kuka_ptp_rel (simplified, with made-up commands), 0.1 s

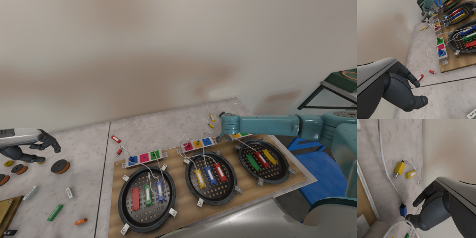R joints 65 61 -88 113 8 -82 49, 504 -405 23, 7 -69 -72, 100 9 0, 12, tips 16 28 124, 15 65 125, 6 44 74. L joints 102 84 -93 112 111 -58 -38, 438 329 169, 0 0 -100, -50 86 0, 14, tips 15 -26 124, 15 -67 126, 6 -44 74. Torso joints 263. Base. Head -16 48. Camera 162 -22 524, 64 -18 -74, -27 -96 0

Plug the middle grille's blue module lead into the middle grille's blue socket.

R: PTP_REL {A1 -0.52, A2 -2.17, A3 0.48, A4 -2.42, A5 0.44, A6 -2.24, A7 1.49}
R: GRIP(11.8)
L: PTP_REL {A1 -0.03, A2 -0.09, A3 -0.01, A4 -0.12, A5 0.03, A6 0.00, A7 -0.05}
L: GRIP(13.4)
